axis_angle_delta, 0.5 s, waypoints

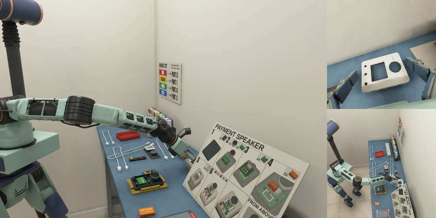R 739 361 854, 59 43 -68, 58 -81 -1, 138. Base. Camera 898 -672 1348, -30 93 -22, 95 31 0

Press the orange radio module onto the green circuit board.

position: 0.0 0.0 -1.2; rotation: -0.09 0.32 -0.94 0.6
base: 0.0 0.0 0.0
